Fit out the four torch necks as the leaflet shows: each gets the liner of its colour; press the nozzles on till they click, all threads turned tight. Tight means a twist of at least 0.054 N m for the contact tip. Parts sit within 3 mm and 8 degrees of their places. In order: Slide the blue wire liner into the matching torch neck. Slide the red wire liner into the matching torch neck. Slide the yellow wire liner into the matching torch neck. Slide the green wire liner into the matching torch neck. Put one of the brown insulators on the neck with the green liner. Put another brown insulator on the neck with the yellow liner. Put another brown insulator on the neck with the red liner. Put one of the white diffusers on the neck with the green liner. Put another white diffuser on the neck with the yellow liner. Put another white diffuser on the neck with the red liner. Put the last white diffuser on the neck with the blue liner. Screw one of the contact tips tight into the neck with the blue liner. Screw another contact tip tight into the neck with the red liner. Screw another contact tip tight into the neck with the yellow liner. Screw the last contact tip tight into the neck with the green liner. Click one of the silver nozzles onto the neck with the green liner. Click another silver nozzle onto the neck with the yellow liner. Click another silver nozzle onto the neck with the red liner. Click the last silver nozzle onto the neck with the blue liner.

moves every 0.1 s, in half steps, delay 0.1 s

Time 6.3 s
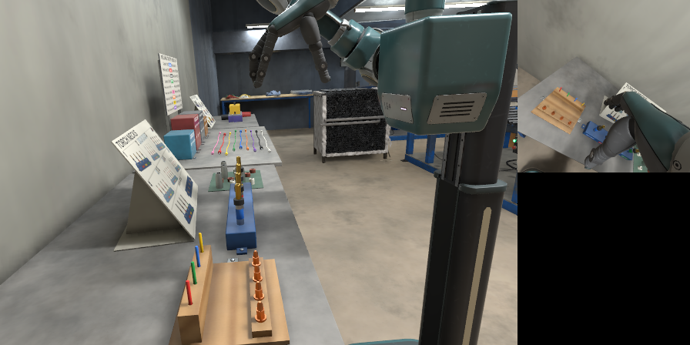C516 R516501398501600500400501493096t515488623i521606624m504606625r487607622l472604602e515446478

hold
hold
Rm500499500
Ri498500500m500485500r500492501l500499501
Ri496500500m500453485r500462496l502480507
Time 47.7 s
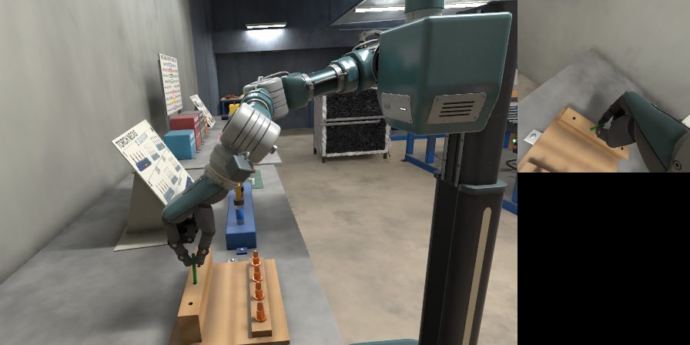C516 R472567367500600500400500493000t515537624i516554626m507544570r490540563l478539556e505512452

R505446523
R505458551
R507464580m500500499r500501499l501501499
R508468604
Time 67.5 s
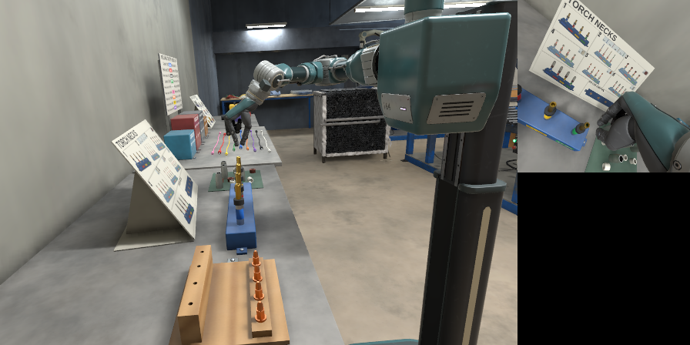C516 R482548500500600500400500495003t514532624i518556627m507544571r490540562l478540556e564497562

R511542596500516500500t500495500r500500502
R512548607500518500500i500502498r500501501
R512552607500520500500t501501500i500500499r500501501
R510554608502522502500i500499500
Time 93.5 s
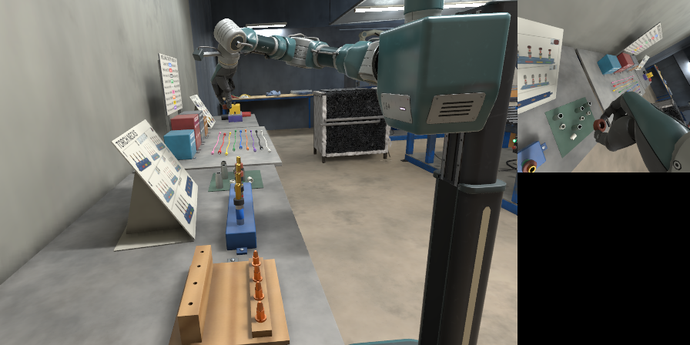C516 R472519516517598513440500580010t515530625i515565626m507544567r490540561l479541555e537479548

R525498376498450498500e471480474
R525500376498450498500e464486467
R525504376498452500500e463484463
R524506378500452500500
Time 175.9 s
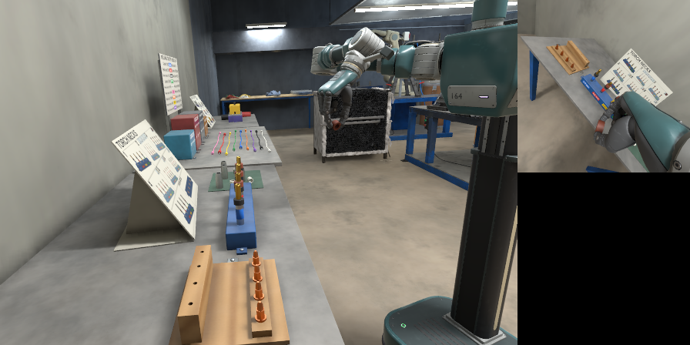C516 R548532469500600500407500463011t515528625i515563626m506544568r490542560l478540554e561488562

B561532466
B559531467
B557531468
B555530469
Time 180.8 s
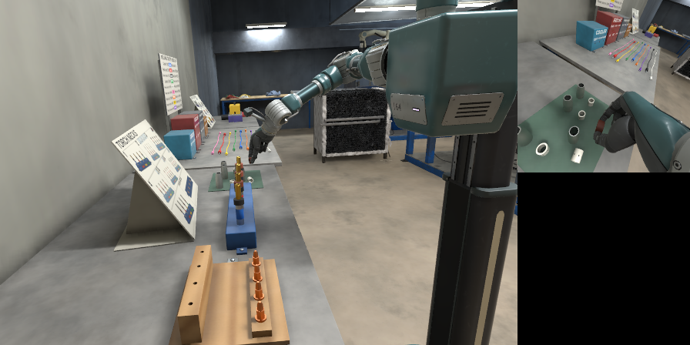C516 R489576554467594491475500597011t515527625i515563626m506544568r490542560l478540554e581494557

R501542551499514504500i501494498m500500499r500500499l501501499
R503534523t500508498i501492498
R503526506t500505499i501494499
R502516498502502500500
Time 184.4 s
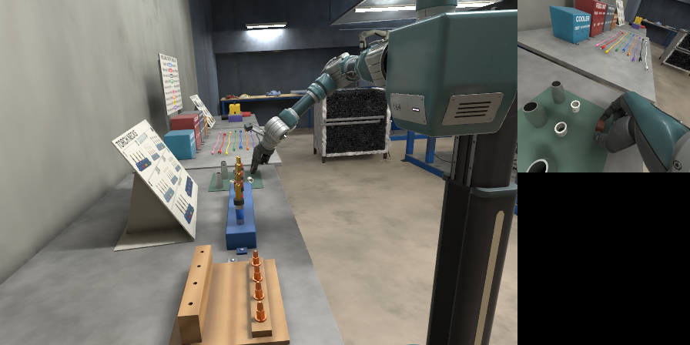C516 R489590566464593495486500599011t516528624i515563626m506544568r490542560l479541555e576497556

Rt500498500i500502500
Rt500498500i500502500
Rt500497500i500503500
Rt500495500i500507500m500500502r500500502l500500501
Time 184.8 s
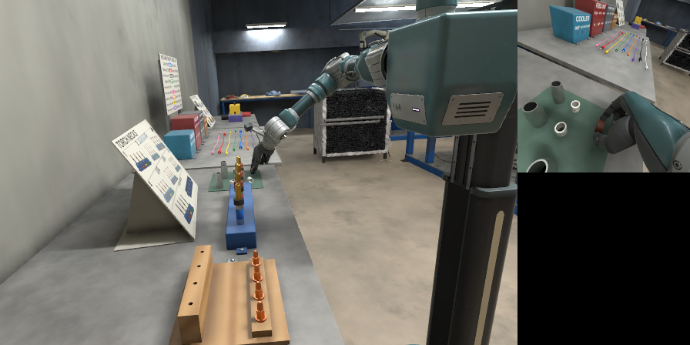C516 R489590566464593495486500599014t515525624i515566626m506544568r490542560l479541555e576497556

Rt500497500l500500502
Rm500501503
Ri500501499m500500502r500500502l500500502
Rm500500502
Rm500500502r500500502
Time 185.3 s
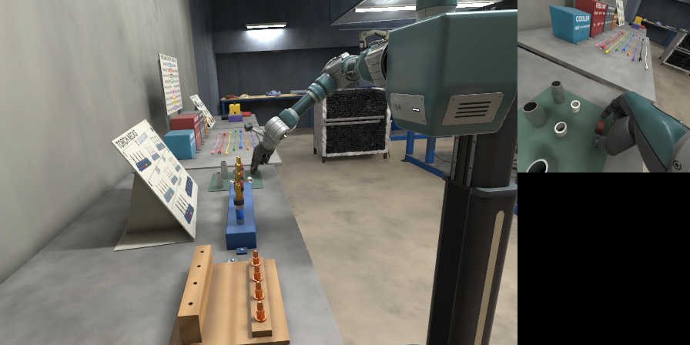C516 R489590566464593495486500599021t515522624i516572625m506544571r490542563l478541557e576497556

R500496498501500494500m500500503l500500501
R498496498502498484500r500499501
R496496497503498476500l500499501
R494498497506498471500r500499501
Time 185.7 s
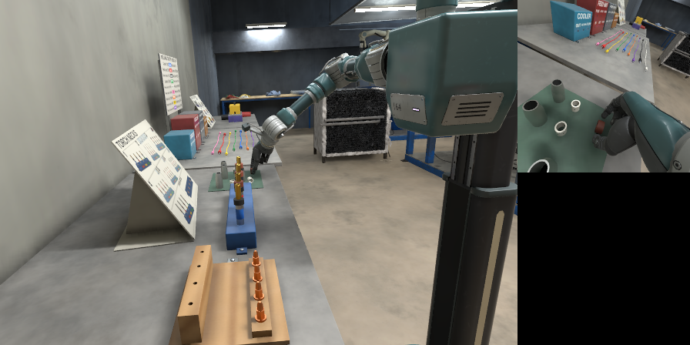C516 R489590566470595496485500599021t515522624i516572625m506544574r490541565l478540558e575497556

R494498497506498469500l501499501
R495498495507498467500
R497498496507498467500
R494498497507498465500
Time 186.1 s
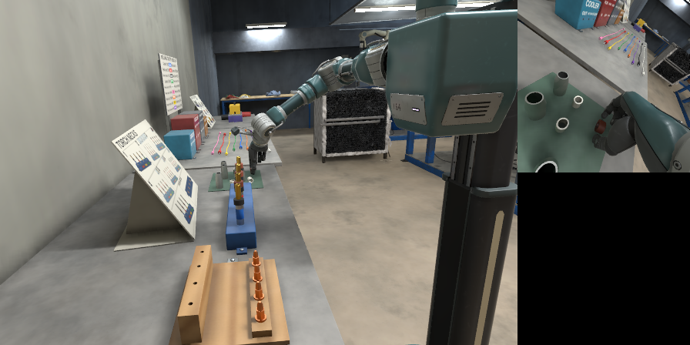C516 R488590566492600499484499599021t515522624i516572625m506544574r490541566l479539559e568500555

R494498497507498465500
R494498497507500465500
R494500497507500465500
R494500497507498463500
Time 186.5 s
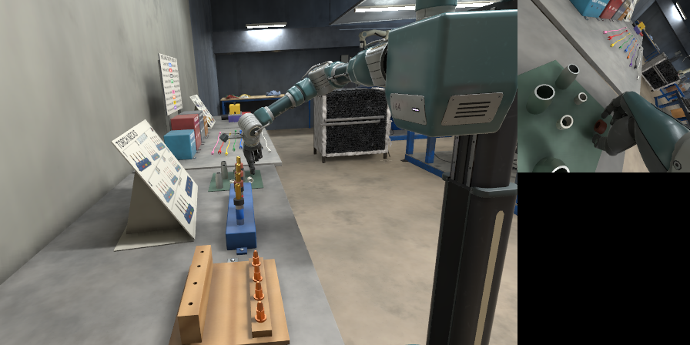C516 R488590566516599504483499599021t515522624i516572625m506544574r490541566l479539559e559503552

R495500495507498463500
R495500495507498465500
R495502495507498465500
R496502497507498465500
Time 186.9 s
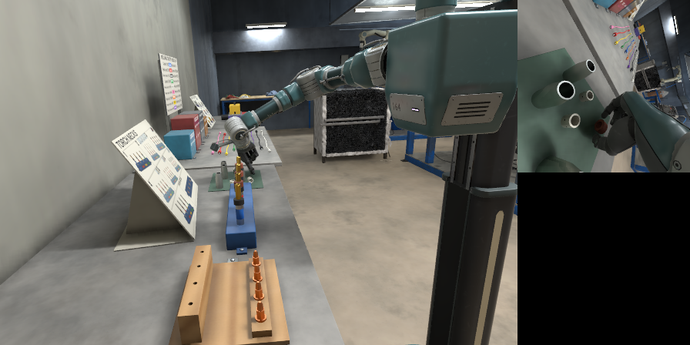C516 R487590565540591508482500598021t515522624i516572625m506544574r490541566l479539559e548507547

R496502497507498467500
R496502497506498469500
R497502496506498469500
R499502496506498471500
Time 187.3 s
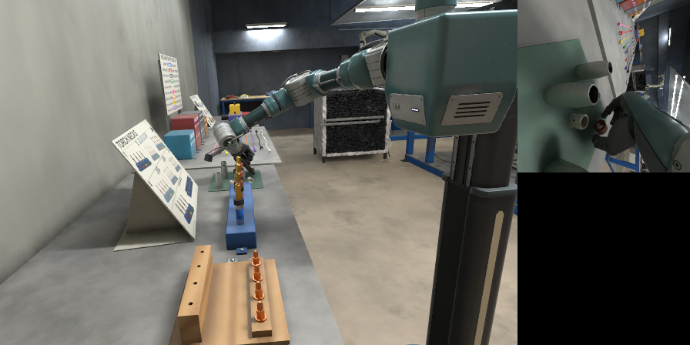C516 R487590565560579512481500598021t515522624i516572625m506544574r490541566l479539559e537510540

R499500496505498476500
hold
hold
R504498501500500500500
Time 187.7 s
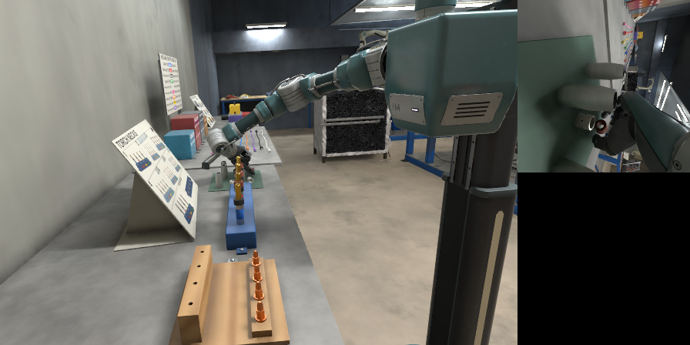C516 R486590565570570514480500598021t515522624i516572625m506544574r490541566l479539559e530514533

hold
hold
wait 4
Rt500505500i500497500
hold
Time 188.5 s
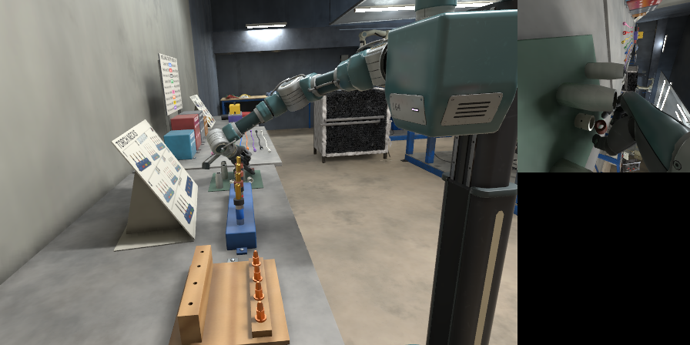C516 R487590565570570514480501598021t515522624i516572625m506544574r490541566l479539559e530514533

Rt500505500i500497500
Rt499504500i499497500
Rt499504500i499497500
Rt500504500i500496500
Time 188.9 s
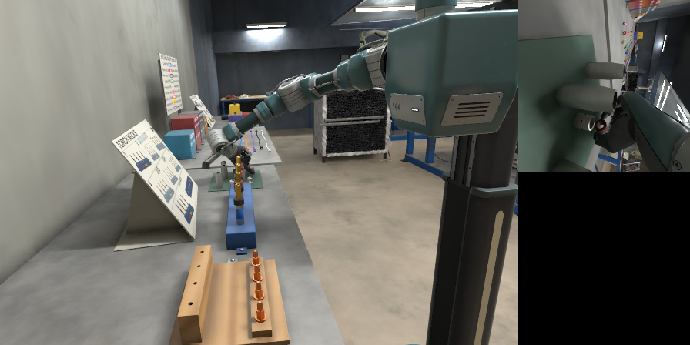C516 R487590565570570514480501598014t515528624i515569625m506544574r490541566l479539559e530514533

Rt500504500i500496500
Rt500501500i500499500
Rt501504499i501496499m500500498r500500499l500500499
Rm500500497r500500497l500500497
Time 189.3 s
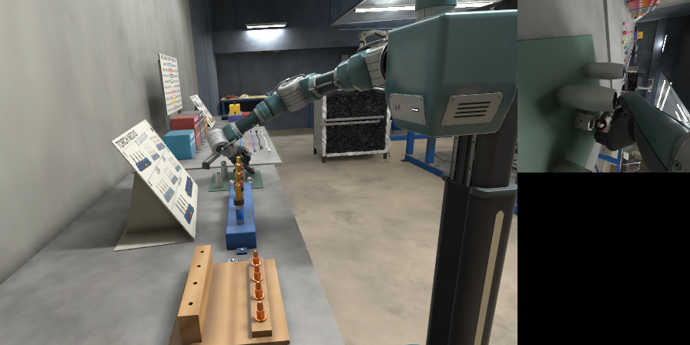C516 R487590565570570514480501598011t515530625i515567626m506544574r490541566l479539559e530514533

Rt501506499i501494499m500500497
Ri500495499m500500497r500500497l500500498
R502492498m500500497r500500497l500501498
R502480498t500506498m500500497
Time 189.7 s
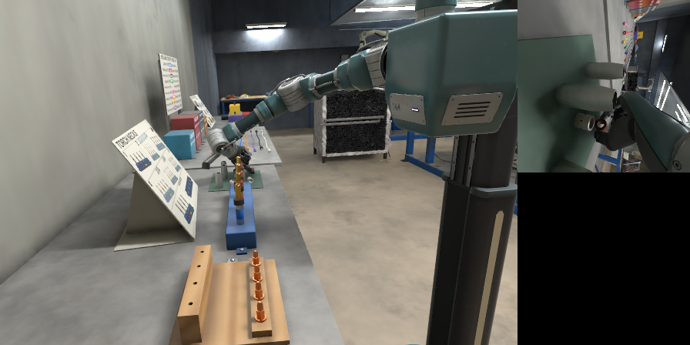C516 R487590565570570514480501598010t515530625i515566625m507544571r490541563l479539556e530514533

R503464492
R505452480499502504500
R505442460499504510500
R505438434498506516500
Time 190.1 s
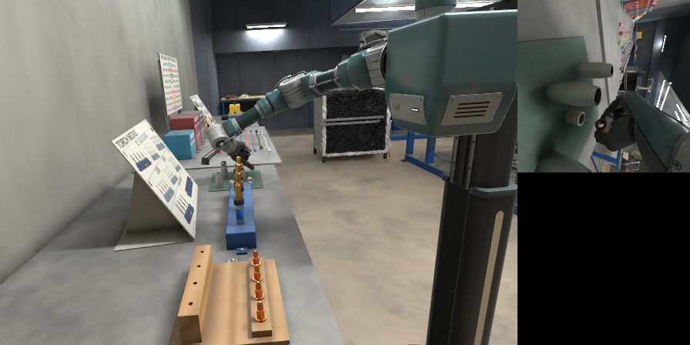C516 R487585564570570514480500598009t515531624i515566625m507544568r490541560l478540555e532510536

R506434412495508522500
R505432400494510527500
R508432396494510531500e522468519
R508434394495512536500
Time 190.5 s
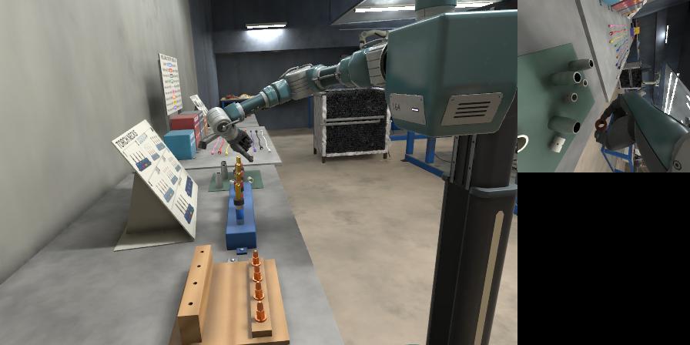C516 R487572548559580509485500599009t515531624i515566625m507544568r490541560l478540555e537505541

R508438394495514538500e511470510
R506440394495514538500e503466504
R508444396497514538500e494462499
R508448396497514538500
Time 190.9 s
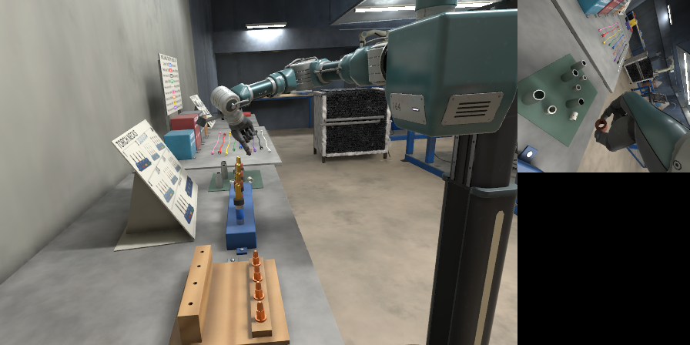C516 R487560527537593503493500600009t515531624i515566625m507544568r490541560l478540555e540498543

R510454398499514540500
R508460398499514540500e476468481
R508464398499514538500e465460473
R508468396501514538500e456460464
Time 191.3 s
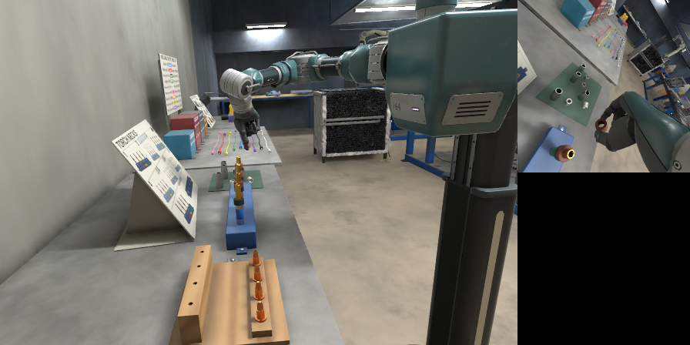C516 R487552508510600501502499600009t515531624i515566625m507544568r490541560l478540555e537493541

R510474394503512539500e448470453
R508476392503512539500e441470444
R509480390503512539500e433466426
R509486386505514539500e426456403
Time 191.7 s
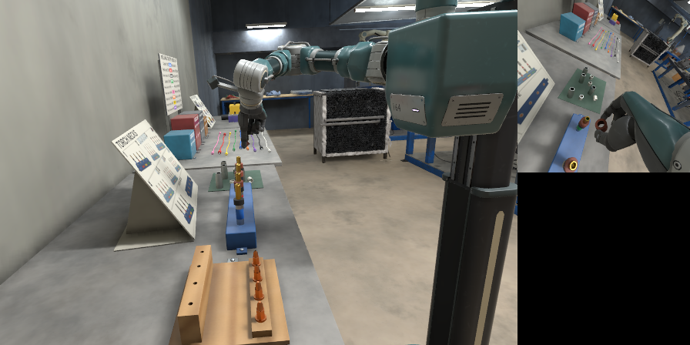C516 R487546487483598503510499599009t515531624i515566625m507544568r490541560l478540555e527486532

R510492382505514539500e426446379
R508496380507514539500e431436355
R506500378507512537500e444432335
R507502376507512535500e460436319
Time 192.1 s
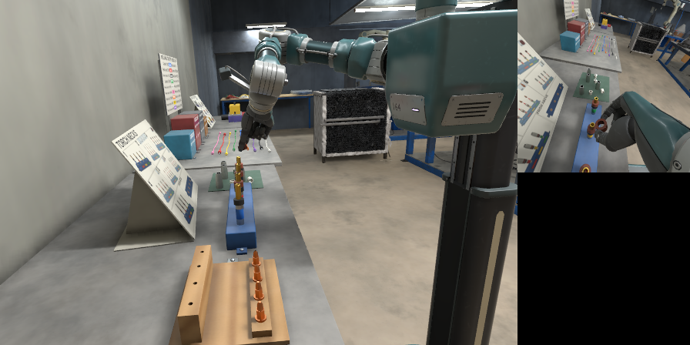C516 R488544464457590509519499598009t515531624i515566625m507544568r490541560l478540555e512475508

R506504378506510531500e475460323
R506506380506510529500e488486337
R506512396505508523500e496508364
R505516416504504517500e500518397
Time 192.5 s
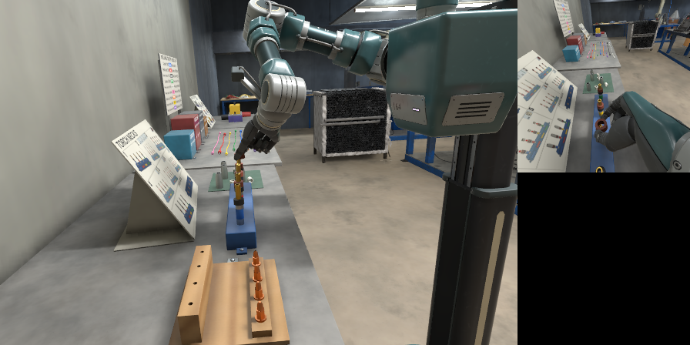C516 R488544440439577518527499596009t515531624i515566625m507544568r490541560l478540555e506466473

R503518446501502508500e501522436
R503522474499500504500
R503522494
R502514502
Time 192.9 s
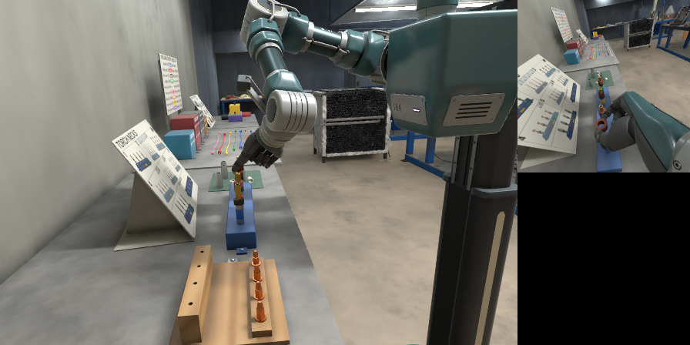C516 R488548428433572521529499596009t515531624i515566625m507544568r490541560l478540555e506470457

R502506500500500500500
hold
hold
hold
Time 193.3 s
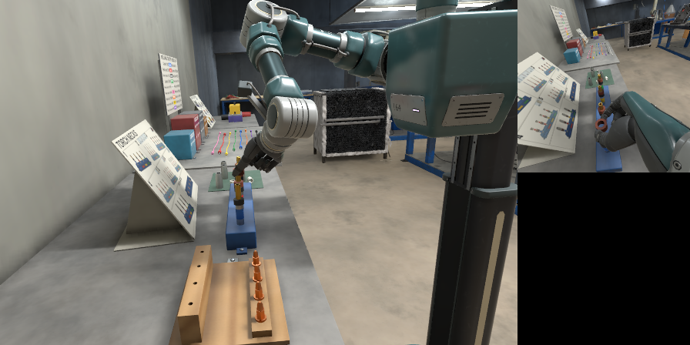C516 R488550428433572521529500596009t515531624i515566625m507544568r490541560l478540555e505471457

hold
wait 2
R499504496e496512499
R497508494502500500500e494520501
R495516493e492532501
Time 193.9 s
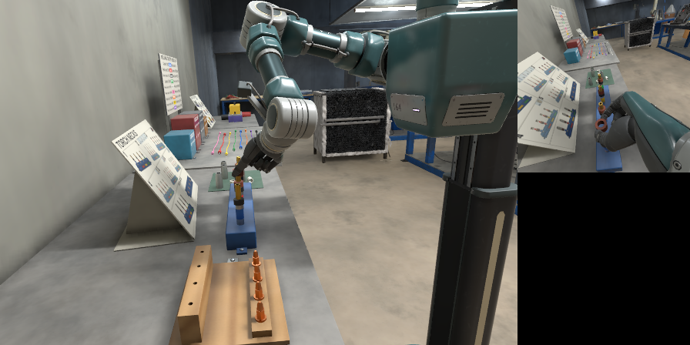C516 R488550428433572521529500596009t515531624i515566625m507544568r490541560l478540555e505472457

R497520494e492534501
R499520496
R502514498
R502512498
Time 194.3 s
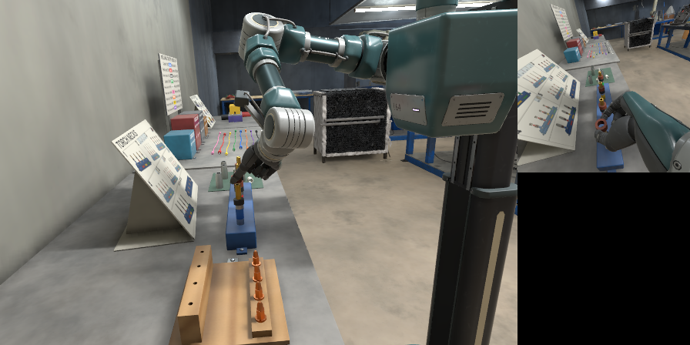C516 R487554427433572521529499596009t515531624i515566625m507544568r490541560l478540555e504478457

R504512499
R502516498
R502522500
R502530500e494536503
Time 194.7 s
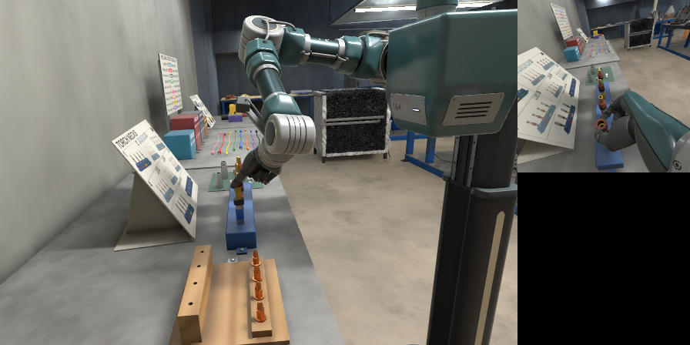C516 R487557427433571521529499596009t515531624i515566625m507544568r490541560l478540555e504479456

R502534498t501504499i501494499r499501499l501500499
R502530498500500498500e496536499
R502520498e498526502
R502510500e497520506
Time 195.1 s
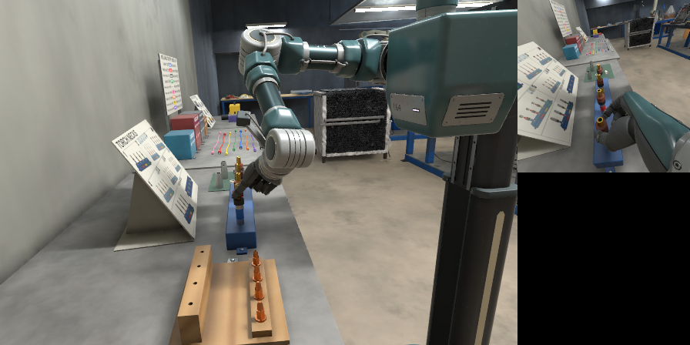C516 R487563427434572521529498596009t515531624i515566625m507544568r490541560l479540554e503486456

hold
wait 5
R500500500
hold
hold
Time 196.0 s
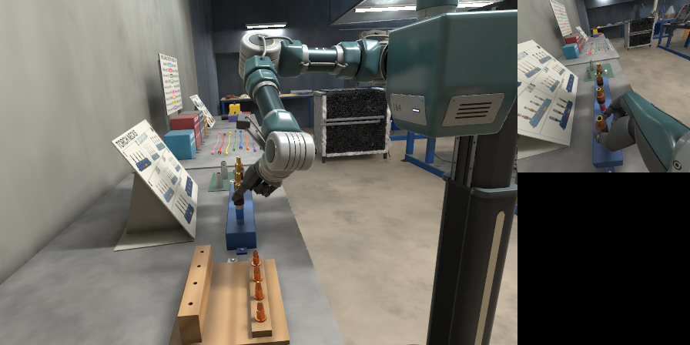C516 R487564427434572521529498596009t515530624i515566625m507544568r490541560l479540554e502488457

hold
Rt500503499i500497499
R500502500t501500500i500499500
Rt500499500i500501500
R502500498t500498500i500502500
R502496498t500498500i500502500
R502494498t500497500i500503500
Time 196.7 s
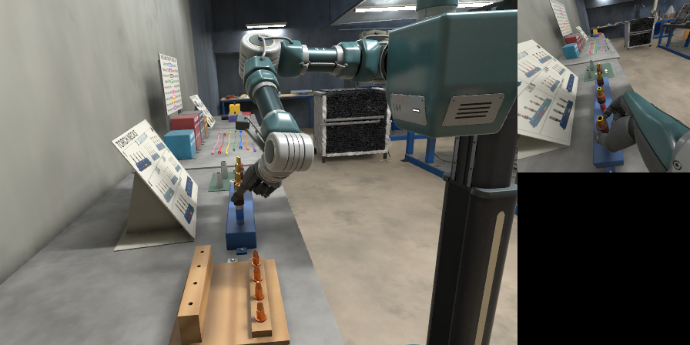C516 R487565427434572521529498596012t515529624i515567626m507544568r490541560l479540554e502488457

R502484500t500494500i500504500m500500502r500500502l500500502e503480496
R504472501i500503500r500500503l500499504e505466495
R504454501m500500505r500501503e508446497
R503444504500500498500r500500502l501499503e512432500
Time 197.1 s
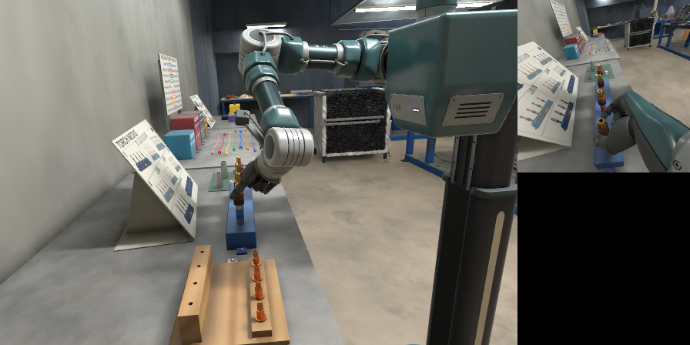C516 R487562427434572521529499596019t515523624i515571626m507544569r490541562l478540556e503485457

R499444526497500492500m500500504r500500502l500500502e510428528
R495454554496500483500e508436564
R488464587492502473500r500500502l500500501
R486468607489500464500
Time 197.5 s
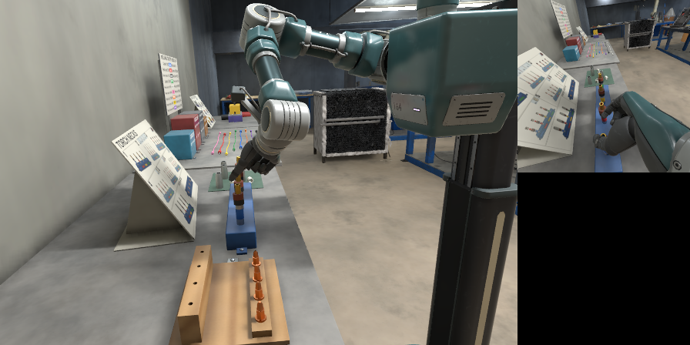C516 R486552432438576520529498596020t515522624i515572626m507544574r490541564l478539559e505471462

R484470619484500455500r500499501
R484476621484500451500
R482482621485502449500
R482488621484500451500
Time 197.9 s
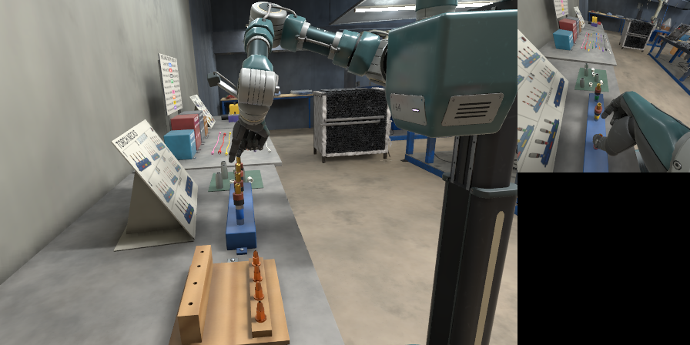C516 R484547455462592512529500596020t515522624i515572626m507544574r490540566l478539560e509465493

R482492621486498456500
R484500621489492462500e550514594
R486510619496478473500e550516581
R486518617500464486500e555528584
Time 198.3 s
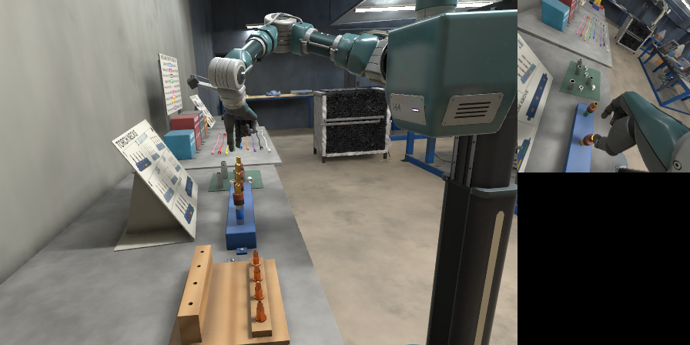C516 R481546479493600501527501596020t515522624i515572626m507544574r490540566l478539560e519468516

R490524616503452494500
R490530616502446498500
R489534612502438500500e589556591
R489538612502434502500e605578593
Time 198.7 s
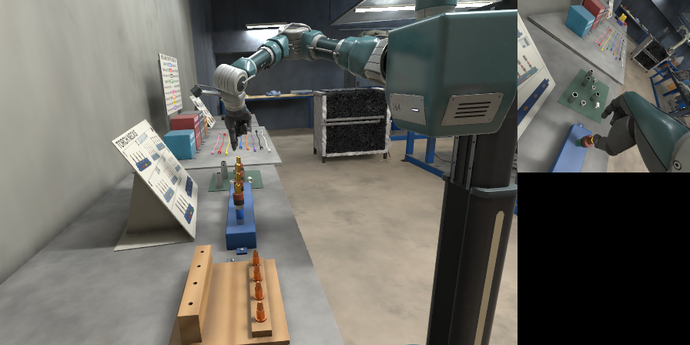C516 R478550503501600500499501600020t515522624i515572626m507544574r490540566l478539560e532473534

R489542612501432504500e616586584
R489542612503432504500e618578568
R489542610503434504500e610564549
R489542610504438503500e598546535
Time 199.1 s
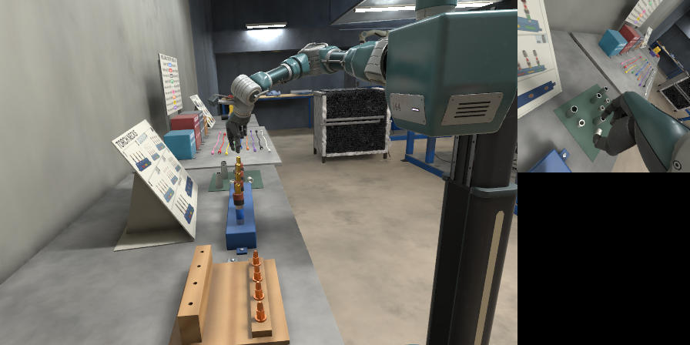C516 R476559526501600499455501589020t515522624i515572626m507544574r490540566l478539560e553488550

R490544608502444502500
R488544601501452504500
R491540582501464504500
R492534557501476504500
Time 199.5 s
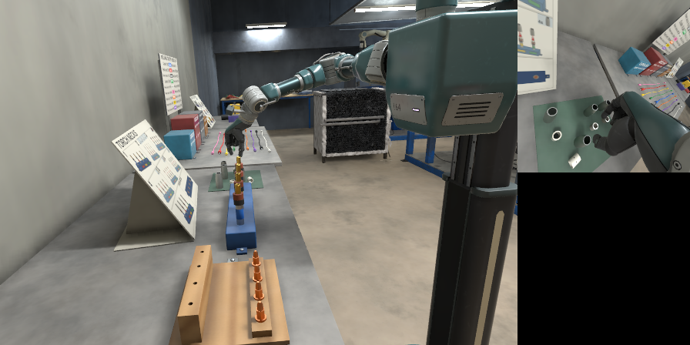C516 R474568548501600500425501566020t515522624i515572626m507544574r490540566l478539560e569496555

R496526528502488502500
R499518508
hold
R501502496
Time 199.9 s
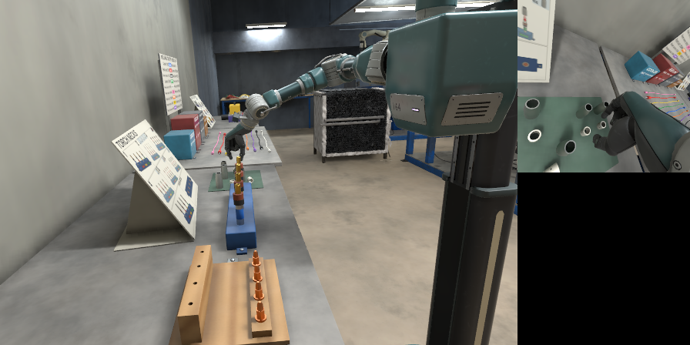C516 R473574556500600500418500557020t515522624i515572626m507544574r490540566l478539560e571496555

hold
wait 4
R503498496
hold
hold
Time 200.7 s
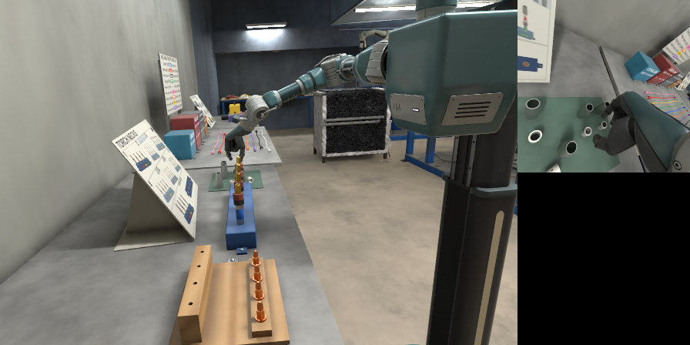C516 R473575556500600500418499557020t515522624i515572626m507544574r490540566l478539560e570496555

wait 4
R504514497500498500500t501501500i500498500
R505530495498498500500t501505499i500494499m500500498r500500498l501500498
R505544495t501501500i500498500m499500500r500500501l501500500
R503544496t500504499i500496499m500500499r500500499l500500499
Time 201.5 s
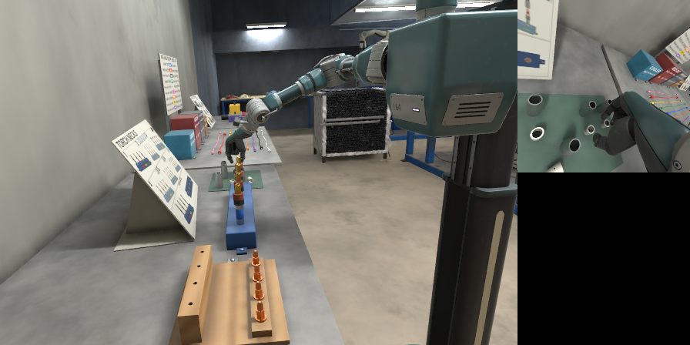C516 R473579555500600500417500556016t515525624i515568625m507544573r490540565l479539559e569496555

R503544496t500500501i500501500m500500501r500500501l500500501
R503540496500500500500t500502500i500497500
R502532498t500502500i500496500m500500498r500500498l500500498
R502522498t500499500i500501500m500500501r500500501l501500500
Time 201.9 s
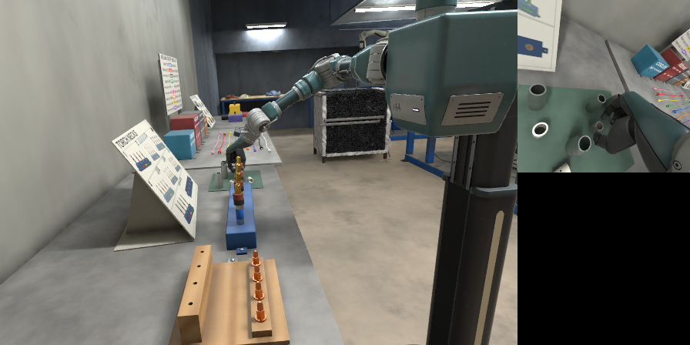C516 R473588555500600499417500556014t515526624i515567625m506543574r490540566l479539559e565497554

R502510498r500500501l500500501
hold
R502498498
hold
hold
